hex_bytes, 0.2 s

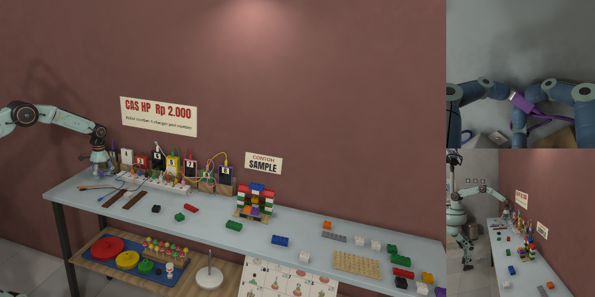R -613 827 1494, 1 100 -9, 7 9 99, 19, tips 0 -22 133, 14 6 131, -14 6 130. Base. Camera 829, 1 39 92, 100 -4 0

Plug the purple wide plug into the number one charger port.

81A73878C800800800F85800800800800800800800800800800800800
